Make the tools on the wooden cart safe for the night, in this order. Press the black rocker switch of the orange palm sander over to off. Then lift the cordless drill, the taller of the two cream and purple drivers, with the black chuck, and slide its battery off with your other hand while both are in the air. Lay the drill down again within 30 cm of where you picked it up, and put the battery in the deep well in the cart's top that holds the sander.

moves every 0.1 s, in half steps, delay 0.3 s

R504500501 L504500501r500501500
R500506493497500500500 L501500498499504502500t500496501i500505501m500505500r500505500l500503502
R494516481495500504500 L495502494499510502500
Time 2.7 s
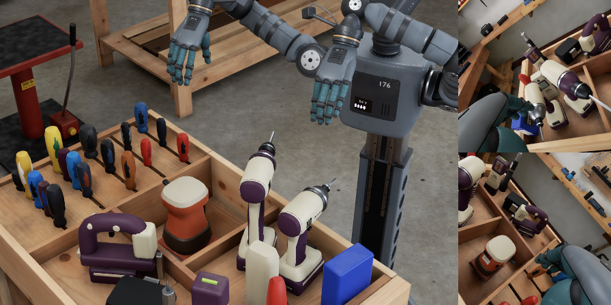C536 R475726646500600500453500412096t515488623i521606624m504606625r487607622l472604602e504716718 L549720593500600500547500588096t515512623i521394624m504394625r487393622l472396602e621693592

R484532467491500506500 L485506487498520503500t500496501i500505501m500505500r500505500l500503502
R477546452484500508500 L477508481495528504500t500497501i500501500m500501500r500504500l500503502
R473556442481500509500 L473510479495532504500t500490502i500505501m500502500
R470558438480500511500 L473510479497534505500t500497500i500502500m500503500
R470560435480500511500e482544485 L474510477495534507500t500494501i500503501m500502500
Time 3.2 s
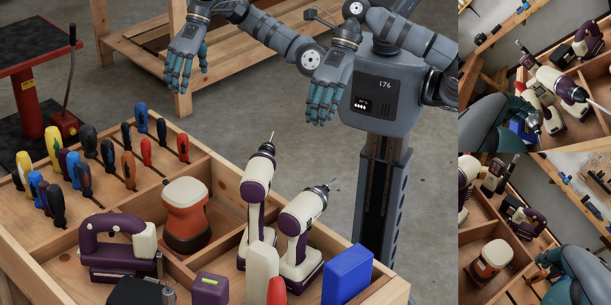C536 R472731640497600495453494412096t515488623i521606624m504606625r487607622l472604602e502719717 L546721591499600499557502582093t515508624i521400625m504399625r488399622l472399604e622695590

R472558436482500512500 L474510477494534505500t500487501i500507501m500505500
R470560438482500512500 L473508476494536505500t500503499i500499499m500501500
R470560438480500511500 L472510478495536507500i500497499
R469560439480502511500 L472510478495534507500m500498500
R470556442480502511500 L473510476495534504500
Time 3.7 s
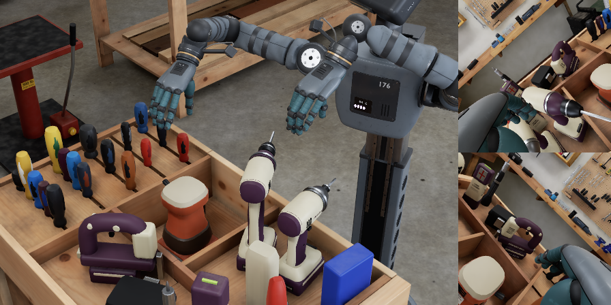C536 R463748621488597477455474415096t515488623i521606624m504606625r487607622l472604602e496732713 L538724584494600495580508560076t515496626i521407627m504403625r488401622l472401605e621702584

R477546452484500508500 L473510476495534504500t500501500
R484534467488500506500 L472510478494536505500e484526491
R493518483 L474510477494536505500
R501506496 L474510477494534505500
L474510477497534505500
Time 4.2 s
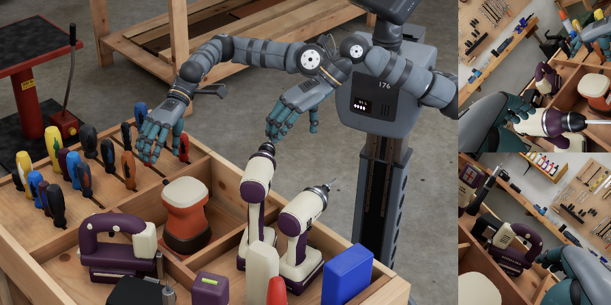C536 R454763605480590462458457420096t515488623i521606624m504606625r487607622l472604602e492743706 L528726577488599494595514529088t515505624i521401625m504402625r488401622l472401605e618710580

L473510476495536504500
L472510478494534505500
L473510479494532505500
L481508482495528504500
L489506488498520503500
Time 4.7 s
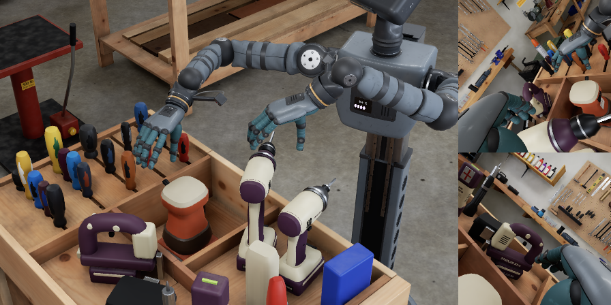C536 R453764603479589460458455421096t515488623i521606624m504606625r487607622l472604602e492745705 L520729570482598495598518496088t515505625i521401625m504402625r488401622l472401605e611717579

L496504495498512503500
hold
hold
hold
hold
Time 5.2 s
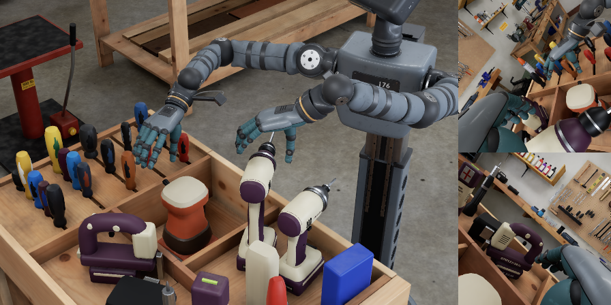C536 R453764603479589460458455421096t515488623i521606624m504606625r487607622l472604602e492745705 L514731566478597496595521476088t515505625i521401625m504402625r488401622l472401605e601719584

hold
R505498503 L509498504
R507498505
L508500503
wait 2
R497508490 Lt500496500i500504500m500504500r500504500l500501501
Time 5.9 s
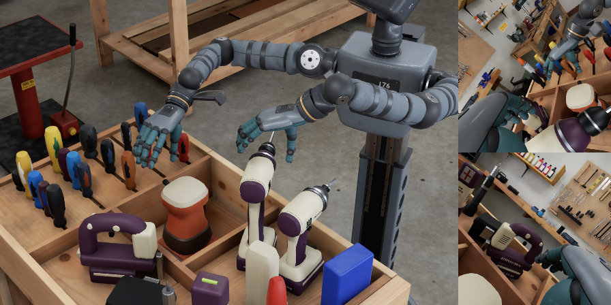C536 R453764603479589460458455421096t515488623i521606624m504606625r487607622l472604602e492745705 L515731566478597496595521476088t515505625i521401625m504402625r488401622l472401605e601719584

R491520479 Lt500495500i500505500m500505500r500505500l500502501
R486534471 Lm500505500l501503501
R486540471 Lt500496500m500501500r500502500l500503501
R492538484 Lt500488501i500506501m500503500
R498530499 Lt500497500i500502500m500501500
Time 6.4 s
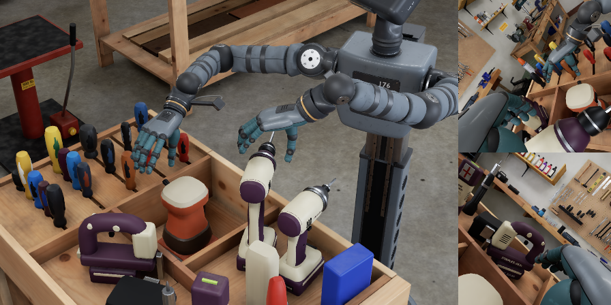C536 R452767600479590460458455421096t515488623i521606624m504606625r487607622l472604602e491749702 L515731566478597496595521476080t515501625i521406625m504406625r488405622l472403606e601719584

R501522506 Lt500503500i500500499
R500518507 Li500497499m500499500
R498520506 Li500498500
R497520505 L503504502
L499516502
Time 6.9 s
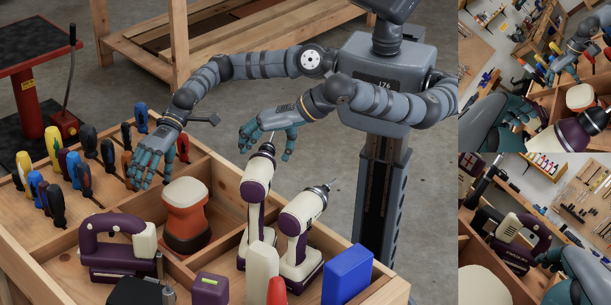C536 R449776597479589460458455421096t515488623i521606624m504606625r487607622l472604602e491754698 L515731566478597496595521476074t515497625i521409625m504408625r488406622l473409608e602719584

R503500502 L498530499e501512496
R506484502 L498542499
R505470503 L496546499
R501456506 L494544501
R497450508 L494540501
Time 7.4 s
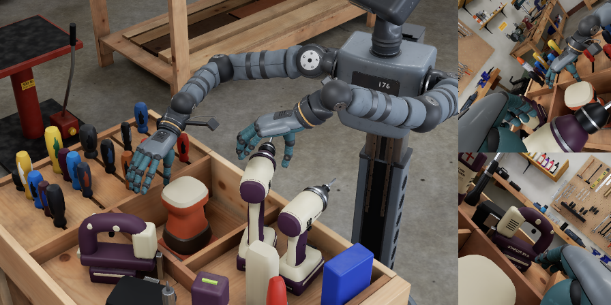C536 R448779598479590461458456421096t515488623i521606624m504606625r487607622l472604602e491755699 L514736566478597496595521476077t515499625i521407626m504407625r488406622l473409608e602720583

R496458509 L497534500
R500470507 L499528502
R502482504 L502516501
L503504502
hold
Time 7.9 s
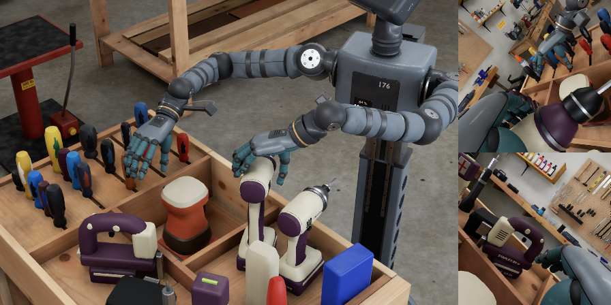C536 R447768599479590461458455421096t515488623i521606624m504606625r487607622l472604602e490753698 L511747565478597496595521476077t515499625i521407626m504407625r488406622l473409608e603727580

hold
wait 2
Re501520488
Re503532482
Re504536481
R503498502e504532481 Lt500499500i500502500m500503500r500503500l500503501
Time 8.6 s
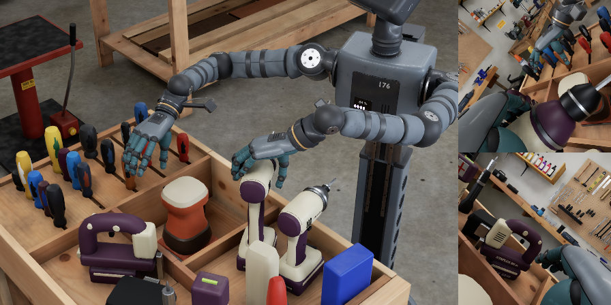C536 R447767599479589460458455421096t515488623i521606624m504606625r487607622l472604602e490752698 L511748565478597496595521476077t515499625i521407626m504407625r488406622l473409608e603728580

R503490502e502524480 Lt500497500i500504500m500505500r500505500l500505501
R505478503e499512480 Li500504500m500505500r500505500
R508468503500500497500 L506500502i500504500m500505500r500505500l499498499
R512462504499498492500 Lt500497500i500505500m500505500r500505500
R517472504499498484500 Lm500505500r500505500
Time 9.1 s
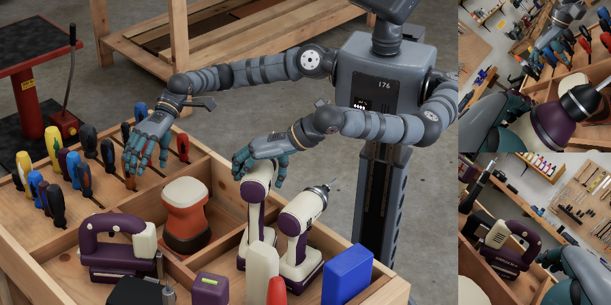C536 R447765599479590460458455421096t515488623i521606624m504606625r487607622l472604602e491759695 L511748565477597496595521476073t515498625i521410625m504411625r488410622l473413610e603728580

R519484504498498479500 Li500505500m500505500r500505500
R521492505496496478500 Lt500497500i500505500m500505500r500505500
R521496508498496479500 Li500505500m500505500r500505500
R521498508498496479500 Lt500497500i500505500m499500500r500499500
R525496506496496478500 Lt500497500i500505500m500499500r500499500
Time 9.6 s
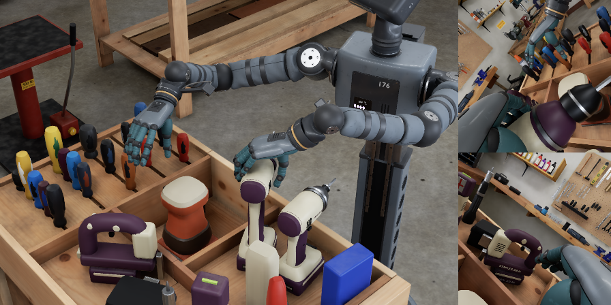C536 R450759600492591459454460421096t515488623i521606624m504606625r487607622l472604602e490758691 L511748565478597496595521476062t515495625i521416625m504418625r488417622l473412610e603728580

R525498506496496478500 Lt500497500i500501500
R525498506498496479500 Lt500497500
R528498505498496479500 Lt500496500
R528496505495496479500
R530498506496496478500 Lt500496500i500501500
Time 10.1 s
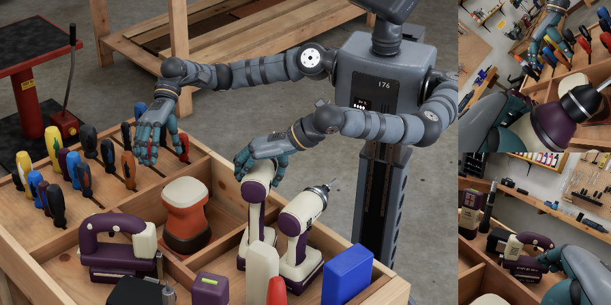C536 R457758601513589456449468420096t515488623i521606624m504606625r487607622l472604602e490758692 L511748565477597496595521476056t515490625i521420626m504418625r488417622l473413610e603728580

R530500506496496478500 Lt500496500
R531498505495496479500 Lt500496500i500503500m500502500
R533498506497494480500 Lt501483497i500510499m500506499r500503500
R534498507496494478500 Lt502471493i500517497m500509498r500504500l500499500
R535498505496496478500 L506496502t502467491i499519496m500510498r500505500
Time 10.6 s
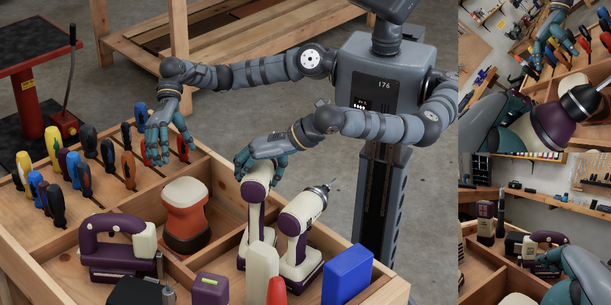C536 R465758602532582454446476419096t515488623i521606624m504606625r487607622l472604602e491759693 L511748565478597496595521476053t515487625i521419626m504418625r488417622l473412610e603728580

R537500504495496479500 L506478502t502468491i499521496m500512498r500506499l500501500
R538500505495494479500 L507454505i499522496
R539498508495494479500 L509422521t501468491l499500500
R540496509495496479500 L516394540499498502500t500467491i500521496r500505500l499500500e496436527
R539498510494496481500 L529404557500490500500e521440512
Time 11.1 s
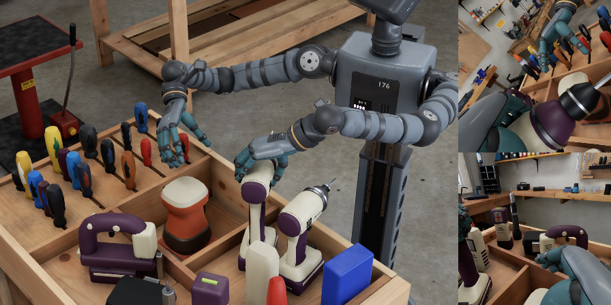C536 R474758602551572452446483417096t515488623i521606624m504606625r487607622l472604602e492762694 L511747564478598496595520476048t517484624i521421625m504420626r487418622l473412610e602728580

R540500509494496481500 L539428566501480498500e543454498
R543500506495494479500 L546452567502474497500e549462496
R542500503495494479500 L548460563502468497500e548458502
R544502504494494481500 L548468561502464497500e540456509
R545500505494494481500 L549468556502462497500e536454515
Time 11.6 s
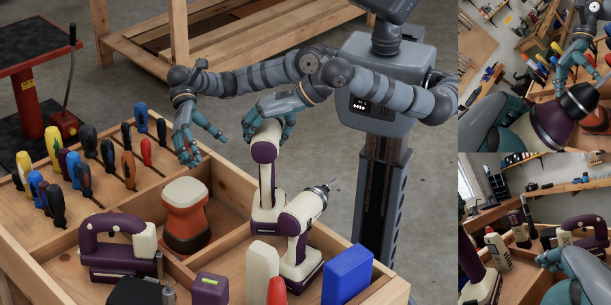C536 R484757604565558452447490416096t515488623i521606624m504606625r487607622l472604602e494767697 L516728577480598495597519486048t516484624i521422626m504420626r487419622l472413610e607715582

R548500505493496478500 L548466551502462497500e528452522
R551500504493496478500 L547466545502464497500e525454527
R551502504492494480500 L546466539501464498500e521456529
R551500504492494480500 L546466532501464498500t499466491i499520496r501506499l500501500e517458531
R553500505492494480500 L544468524501464498500e514462532
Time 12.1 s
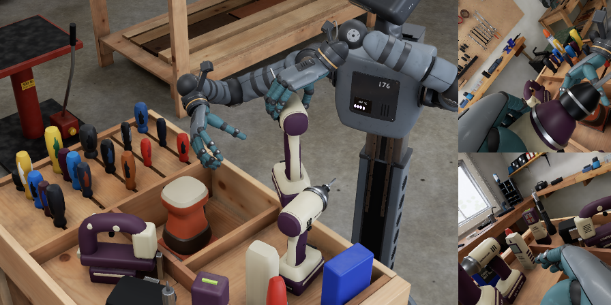C536 R497756604578541452450495414096t515488623i521606624m504606625r487607622l472604602e499775698 L529721592485598490597517520048t517484624i521422626m504420626r487419622l472413610e620703584

R554500504492496480500 L543470518500464497500e511466532
R557502503492496480500 L544470514498462499500e509468533
R558502504492494480500 L543470508498464499500e509472533
R560500501492494480500 L542472503498464499500e507476532
R566500497493494483500 L540472499498464499500e506478529
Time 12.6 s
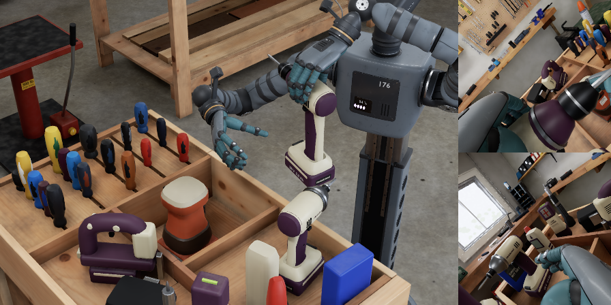C536 R511756605586521454453498412096t515488623i521606624m504606625r487607622l472604602e505784699 L540715599490599486584516551048t516484624i521422626m504420626r488419622l472414610e626692592

R566500493495496487500 L539472490496464499500e504480525
R564500489495498489500 L539472483496464499500e506484523
R556500486496498492500 L538474478496466499500e505488521
R548500487 L534476475496468499500e503490517
R537500489 L527480480496474499500t498466491l500501500e501492513
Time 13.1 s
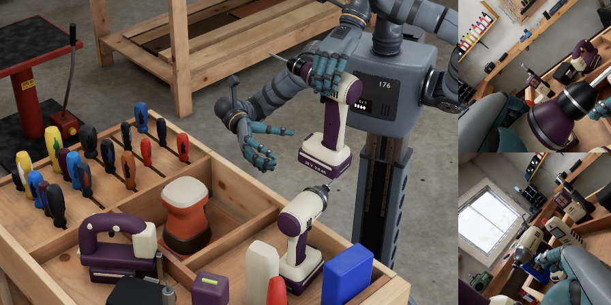C536 R527756604590504457457500410096t515488623i521606624m504606625r487607622l472604602e514792700 L551709597495598481562518577048t516484624i521422626m504420626r488419622l472414610e629685600

R525500493501500498500 L520482485497480500500e499496509
R515500496 L513486492497488500500e499498504
Le499500502
R503498502499500502500
R503498502
